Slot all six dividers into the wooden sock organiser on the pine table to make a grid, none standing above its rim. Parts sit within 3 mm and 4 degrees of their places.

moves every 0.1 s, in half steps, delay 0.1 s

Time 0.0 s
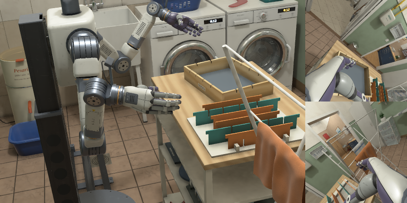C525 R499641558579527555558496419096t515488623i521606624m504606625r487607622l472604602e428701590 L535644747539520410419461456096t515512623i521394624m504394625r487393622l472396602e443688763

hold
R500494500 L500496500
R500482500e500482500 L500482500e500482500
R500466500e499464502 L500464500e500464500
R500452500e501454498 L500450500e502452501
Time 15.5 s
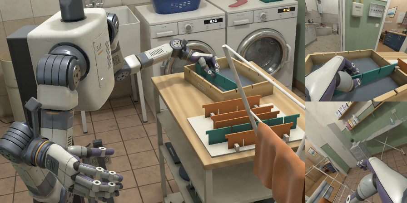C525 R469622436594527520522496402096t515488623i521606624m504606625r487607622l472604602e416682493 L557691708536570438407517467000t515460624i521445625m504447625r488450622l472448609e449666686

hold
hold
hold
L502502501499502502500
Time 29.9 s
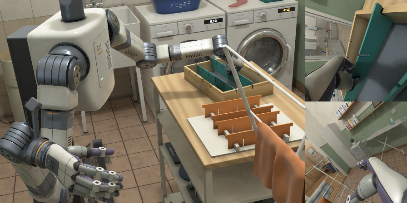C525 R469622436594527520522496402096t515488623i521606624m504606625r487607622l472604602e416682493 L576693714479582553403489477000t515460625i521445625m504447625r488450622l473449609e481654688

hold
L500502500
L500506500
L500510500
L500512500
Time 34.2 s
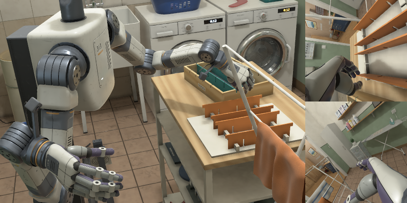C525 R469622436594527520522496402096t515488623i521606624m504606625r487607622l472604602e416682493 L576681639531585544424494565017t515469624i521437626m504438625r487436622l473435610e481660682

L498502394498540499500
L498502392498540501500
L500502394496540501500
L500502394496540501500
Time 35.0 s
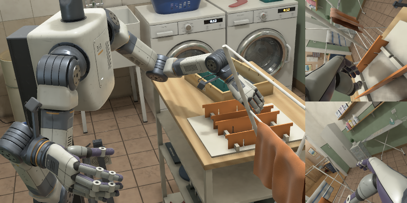C525 R469622436594527520522496402096t515488623i521606624m504606625r487607622l472604602e416682493 L576682594548586517472496596017t515469624i521437626m504438625r487436622l473435610e496662666

L501512444498520501500
L500514469498512499500
L499512487498506499500
hold
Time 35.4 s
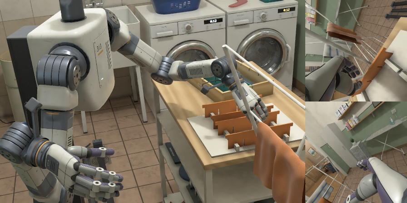C525 R469622436594527520522496402096t515488623i521606624m504606625r487607622l472604602e416682493 L576684580550586508488497599017t515469624i521437626m504438625r487436622l473435610e500662659

hold
hold
L499508502
L499518502
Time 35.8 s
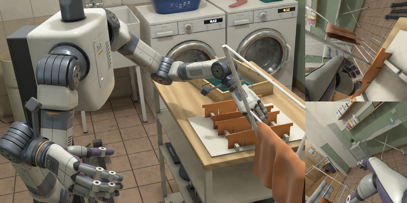C525 R469622436594527520522496402096t515488623i521606624m504606625r487607622l472604602e416682493 L576685580550587507489498599017t515469624i521437626m504438625r487436622l473435610e500662659

L500528500
L499534498
L499540498
L501538498t500495500i500505500m500505500r500505500l500506500
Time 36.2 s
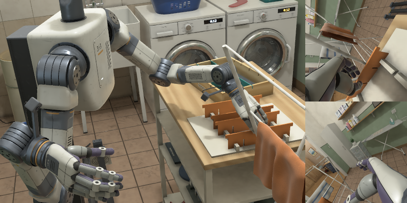C525 R469622436594527520522496402096t515488623i521606624m504606625r487607622l472604602e416682493 L576692580549587507489498599017t515469624i521437626m504438625r487436622l473435610e498664659

L501530498
L500522500i500506500m500505500r500505500l500506500
L500512500t500496500i500506500m500505500r500505500l500506500
Li500506500m500505500r500505500l500506500
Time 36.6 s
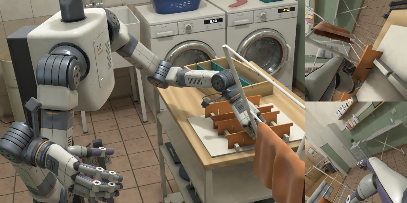C525 R469622436594527520522496402096t515488623i521606624m504606625r487607622l472604602e416682493 L576697580550587507489498599006t516464624i521443626m504443625r487442622l473442610e496665658

Lt499496500i500506499m500505500r500506500
Lt499500500i500503499m501500500r500507500l500504500
L500500500t500495498i499504498m501500499l500504500
Lt501490496i499506497m500502498
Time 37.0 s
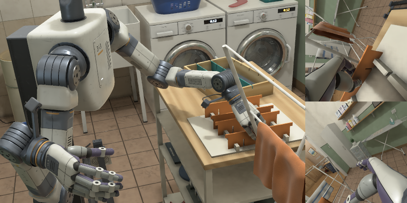C525 R469622436594527520522496402096t515488623i521606624m504606625r487607622l472604602e416682493 L576698579550587507489498599001t515463625i521446626m504447626r487448622l472447610e496665658

Lt502487495i499507497
L500498500m500502499r501503499
L500496500t501489496
L500492500i500508497
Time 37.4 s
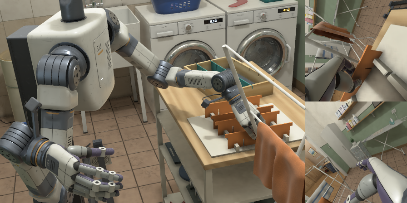C525 R469622436594527520522496402096t515488623i521606624m504606625r487607622l472604602e416682493 L576698580550587507489498599000t516461624i521446625m504447624r487450622l472450610e496665658

L500486500
L500478500
L500460500
L500444500
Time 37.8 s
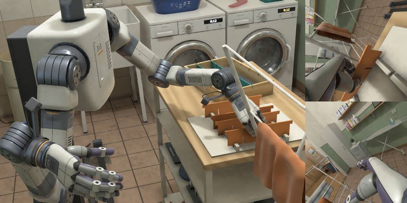C525 R469622436594527520522496402096t515488623i521606624m504606625r487607622l472604602e416682493 L576694580549587507489498599000t516462624i522446625m504447624r488451622l472450610e497665658

L500436500e517486498
L500438500e518488496
L500452500
L500470500
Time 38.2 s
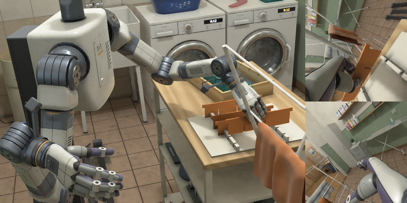C525 R469622436594527520522496402096t515488623i521606624m504606625r487607622l472604602e416682493 L576683579550586507489498599000t516462624i522446625m504448624r488451622l472450610e500662658

L500486500
hold
hold
L501494513
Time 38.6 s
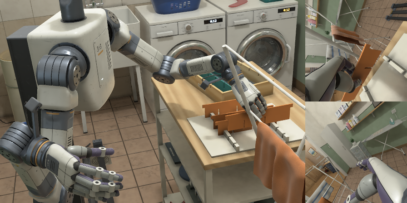C525 R469622436594527520522496402096t515488623i521606624m504606625r487607622l472604602e416682493 L576679580549587507489498599000t516462624i522446625m504448624r488451622l472450610e502661658

L500488531
L500490560500498500500
L500498585
L500502606502496501500
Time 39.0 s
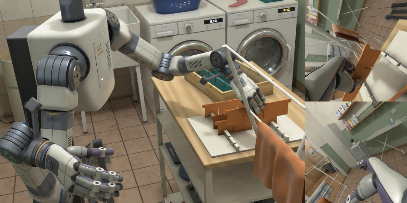C525 R469622436594527520522496402096t515488623i521606624m504606625r487607622l472604602e416682493 L576677588549587508488498599000t516462624i522446625m504448624r488451622l472450610e500659663

L499502612502496501500
L498502615502496501500i499507498r500503498
L500502614500496500500
L501502612500496500500
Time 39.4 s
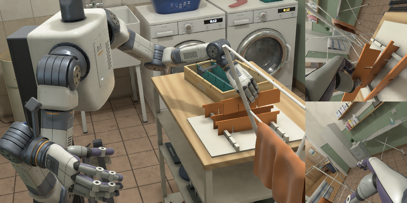C525 R469622436594527520522496402096t515488623i521606624m504606625r487607622l472604602e416682493 L576677612549586510486497599000t516461624i521446626m504448624r487452622l472450610e492655679

L500502616502496501500
L500502614502496501500e454466554
L500502614502496501500e456466548
L499502612e459466543
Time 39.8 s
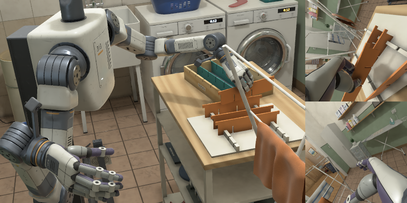C525 R469622436594527520522496402096t515488623i521606624m504606625r487607622l472604602e416682493 L576678636549586512483496598000t516461624i521446626m504448624r487452621l472450610e483648693

L500502616502496499500
L500502616502496499500
L500502616502496501500
L501502612502496501500
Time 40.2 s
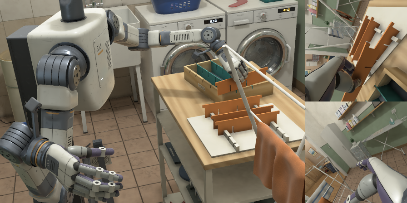C525 R469622436594527520522496402096t515488623i521606624m504606625r487607622l472604602e416682493 L576678660549586514481495598000t516461624i521446626m504448624r487452621l472450610e474640701

L501502612502496501500
L500502608502496501500
L499502597502496501500
L499500572
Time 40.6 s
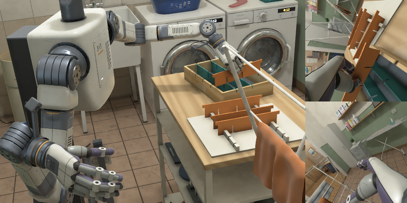C525 R469622436594527520522496402096t515488623i521606624m504606625r487607622l472604602e416682493 L576679683549586516478495597000t516461624i521446626m504448624r487452621l472450610e470635705

L500500546
L501500519
hold
Lt499490497i499509497r501501500
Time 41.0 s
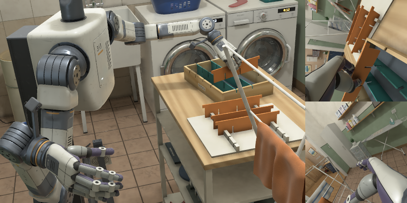C525 R469622436594527520522496402096t515488623i521606624m504606625r487607622l472604602e416682493 L576679691548586516477494597000t516461624i521446626m504448624r487452621l472450610e470634706

hold
hold
L499504502497502503500
L499506502494506507500
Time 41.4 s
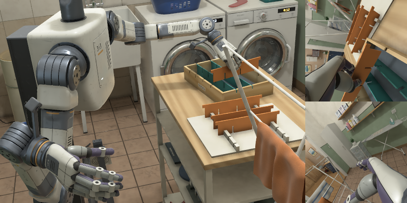C525 R469622436594527520522496402096t515488623i521606624m504606625r487607622l472604602e416682493 L576679691548586516477494597000t515462624i521446626m504448624r488451622l472450610e470634706

L501508502494510509500
L502508501495510509500
L502510501496506507500
L500514500
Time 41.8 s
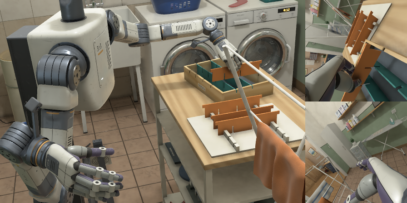C525 R469622436594527520522496402096t515488623i521606624m504606625r487607622l472604602e416682493 L576680691544589510484497599000t515462624i521446626m504448624r488451622l472450610e474636704

L498516499
L498516499
L500516500
L500516500
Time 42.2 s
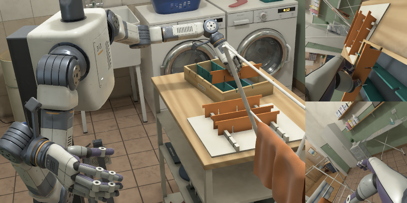C525 R469622436594527520522496402096t515488623i521606624m504606625r487607622l472604602e416682493 L576684691543590509484498599000t515462624i521446626m504448624r488451622l472450610e475637703

L502516501
L502514501t501489496i500507497
L500514500502500499500
L498518501503500497500
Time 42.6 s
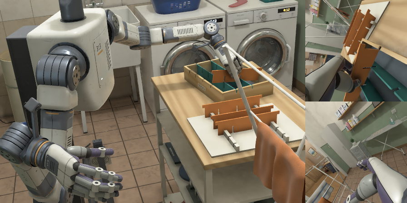C525 R469622436594527520522496402096t515488623i521606624m504606625r487607622l472604602e416682493 L576685691544589509484498599000t514462624i521447626m504448624r488451622l472450610e475639702

L496522501501500496500
L496520499501500496500
L498514499
Lt503489497r500503498
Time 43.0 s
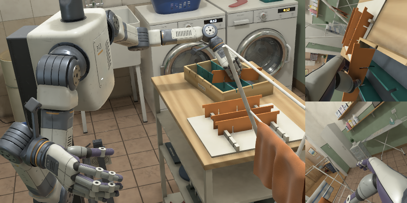C525 R469622436594527520522496402096t515488623i521606624m504606625r487607622l472604602e416682493 L576688691547588511484497599000t514462624i522447626m504448624r488451622l472450610e473640702

hold
hold
Lt501494498i499503499r500501500
Lt499500500i500499500m500499500r500500501
Lt499502500i500498500m500497500r500498500l500498500
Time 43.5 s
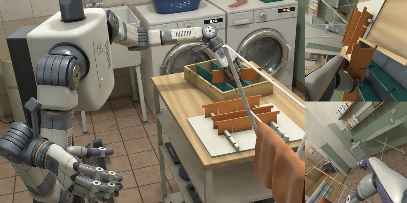C525 R469622436594527520522496402096t515488623i521606624m504606625r487607622l472604602e416682493 L576688691547588511484497599000t515463624i521447626m504448624r487451622l472450610e473640702

Lt500504500i501496500m500495500r500496500l500495500
Lt500507500i500489501m500492501r500486501l500489500
Li500492500m500493501r501491499l499487500
Lt501502500m500495501r501493499l500491500
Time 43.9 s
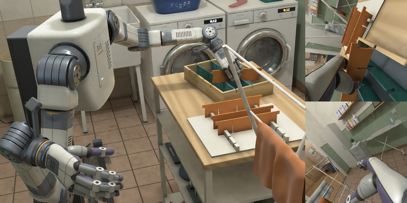C525 R469622436594527520522496402096t515488623i521606624m504606625r487607622l472604602e416682493 L576689691546588511484497599013t514468624i522439626m504441625r487442623l472442610e473640702

Li499500499r500496499l500495500
L500498500499498502500r500497500
L502494501501496504500
L504488501502494509500
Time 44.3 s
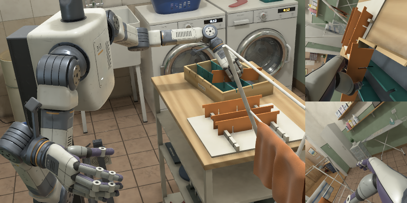C525 R469622436594527520522496402096t515488623i521606624m504606625r487607622l472604602e416682493 L576689691545589511483497598016t515469624i521437625m504438625r488437621l472435610e473640702

L506480502502492515500
L506480502501490519500
L504484501500492515500
L502492499500496508500
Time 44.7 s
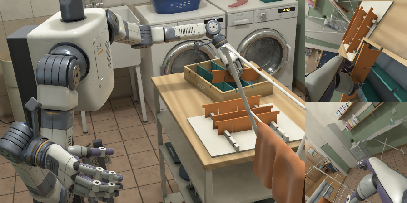C525 R469622436594527520522496402096t515488623i521606624m504606625r487607622l472604602e416682493 L576686692537592514478494597016t515469624i521437625m504438625r488437621l472435610e477637702

hold
L500500500
hold
Lt500495500i500504500m500505500r500505500l500506500
hold
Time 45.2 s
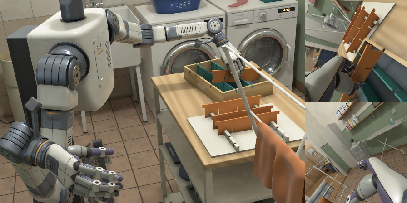C525 R469622436594527520522496402096t515488623i521606624m504606625r487607622l472604602e416682493 L577685692533593515477493597016t515469624i521437625m504438625r488437621l472435610e478637701

Lt500495500i500504500m500505500r500505500l501507500
Lt500496500i500504500m500505500r500505500l501507499
Lt500496500i500504500m500505500r500505500l500506499
Lt500496500i500505500m500505500r500505500l500504500
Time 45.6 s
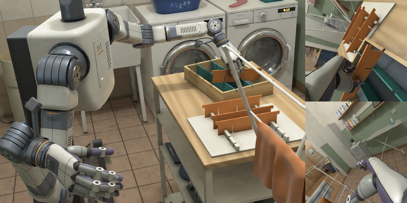C525 R469622436594527520522496402096t515488623i521606624m504606625r487607622l472604602e416682493 L577685692533593515477493597005t515463624i521442625m504444625r488443622l473443609e478637701

Lt500499500i500505500m500504500r500504500
Lt500497499i500501499m500501499r500505500l500502500
Lt500492497i500502498m500501498
Lt501486495i500504498m500502498
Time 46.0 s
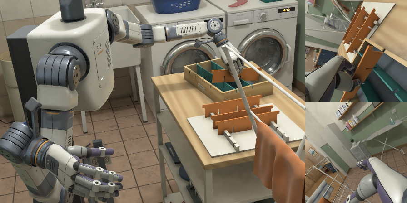C525 R469622436594527520522496402096t515488623i521606624m504606625r487607622l472604602e416682493 L577684691533593515477493597001t515463625i521446626m504448626r488449622l472448609e478637701

Lt501486495i500506498m500503499
Lt501488496i499507498r500502499
hold
Lr500503499
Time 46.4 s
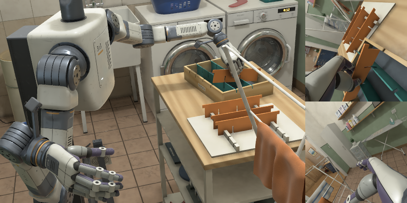C525 R469622436594527520522496402096t515488623i521606624m504606625r487607622l472604602e416682493 L577685692533593515477493597000t516460624i521444625m504447625r487450622l472449609e478637701

Lt500488496i500507497
hold
L498496499501500496500
L496492499504500493500
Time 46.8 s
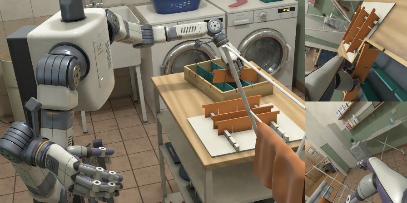C525 R469622436594527520522496402096t515488623i521606624m504606625r487607622l472604602e416682493 L577685692533593515477493597000t516461624i521445625m504448625r487451622l472449609e478637701

L494488498506502487500
L494482498509504484500
L494482498509504484500
L496482499509502484500e468480518
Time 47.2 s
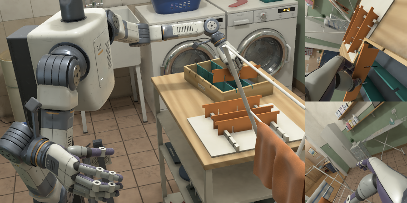C525 R469622436594527520522496402096t515488623i521606624m504606625r487607622l472604602e416682493 L576682691541590518478491597000t516460624i521445625m504447625r487451622l472449609e474635704

L496486499506502487500
L498488499502502492500
L498494499501502496500
hold
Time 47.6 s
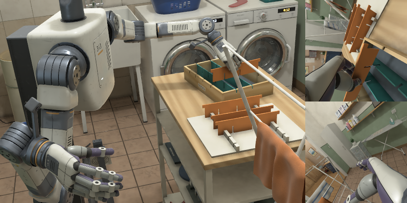C525 R469622436594527520522496402096t515488623i521606624m504606625r487607622l472604602e416682493 L575679691549585521478489597000t516460624i521445625m504448625r487451622l472449609e469632707

hold
L502504501499502504500
L504510501498504506500
L504514501
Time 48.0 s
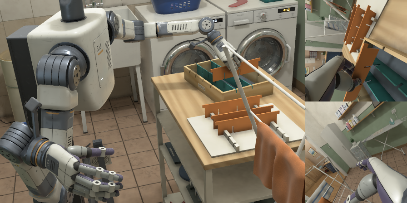C525 R469622436594527520522496402096t515488623i521606624m504606625r487607622l472604602e416682493 L575679691549584521479489597000t516460624i521445625m504448625r487451622l472449609e469632706

L502516501499502502500
L500516500
L498516499
L498518499
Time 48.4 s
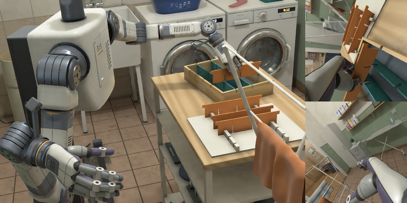C525 R469622436594527520522496402096t515488623i521606624m504606625r487607622l472604602e416682493 L576682691548586519481489598000t516460624i521445625m504448625r487451622l472449609e471634705

L500518500
L502514501t499489496r501502499
L504510501
L502510501501500498500
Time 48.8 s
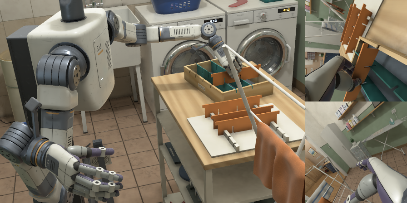C525 R469622436594527520522496402096t515488623i521606624m504606625r487607622l472604602e416682493 L576685691548586519481489598000t516460624i521445625m504448625r487451622l472449609e471636704

L498512499501500496500
L498512499502500494500
L498512499502500494500
L498506499
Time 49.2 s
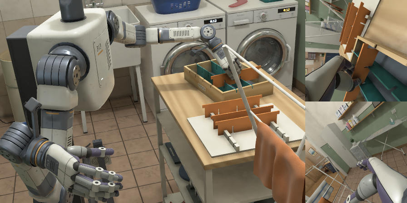C525 R469622436594527520522496402096t515488623i521606624m504606625r487607622l472604602e416682493 L576688691549585519481489598000t516460624i521445625m504448625r488451622l472449609e470637704

hold
hold
L500506500502498501500
L500510500
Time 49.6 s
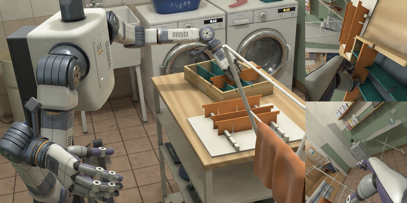C525 R469622436594527520522496402096t515488623i521606624m504606625r487607622l472604602e416682493 L576688691551584520481489597000t516460624i521445625m504448625r488451622l472449609e469638704

L498510499
L500506500
L500506500
L500508500
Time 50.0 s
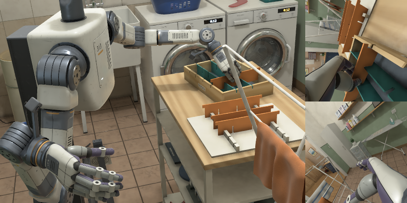C525 R469622436594527520522496402096t515488623i521606624m504606625r487607622l472604602e416682493 L576690691551584521480488597000t516460624i521445625m504448625r488451622l472449609e469638704

L500512500
L500516500
L500518500
L500520500
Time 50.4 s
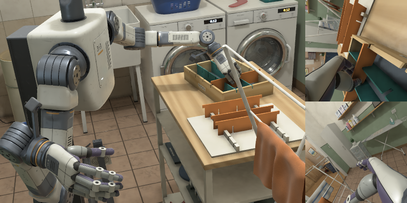C525 R469622436594527520522496402096t515488623i521606624m504606625r487607622l472604602e416682493 L576693691551584521480488597000t516460624i521445625m504448625r488451622l472449609e469640703

L500518500
L500516500
L500512500
L500510500
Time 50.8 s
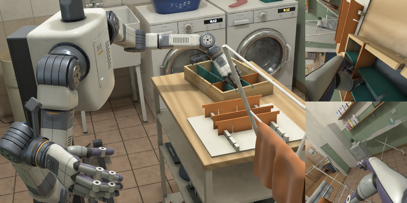C525 R469622436594527520522496402096t515488623i521606624m504606625r487607622l472604602e416682493 L576697691551584521480488597000t516460624i521445625m504448625r488451622l472449609e469642702

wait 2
Lt498491497i500505498
L500500500t499497499i500502499m500501499r500501500
Lt500501500i500499500m500499500r500499500l500499500
Lt500503500i500497500m500497500r500496500l500496500
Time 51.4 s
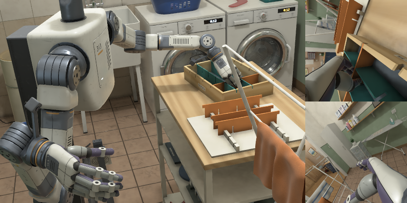C525 R469622436594527520522496402096t515488623i521606624m504606625r487607622l472604602e416682493 L576698691551584521480488597000t515461624i521444625m504447625r488451622l472449609e470642702

Lt500505500i500495500m500495500r500498499l500495500
Lt500508500i500491500m500491500r500488500l500489500
Lt500506500i500491500l500492500
Lt500503500i500493500r500492500l500493500
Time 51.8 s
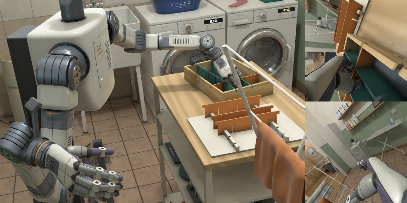C525 R469622436594527520522496402096t515488623i521606624m504606625r487607622l472604602e416682493 L576698691550584521480488597008t515465624i521441625m504443625r488448621l472444609e470642702

L499496498i500495500r500496500l500496500
L499488498
L498472499500500500500i500499501
L500452500i500501501
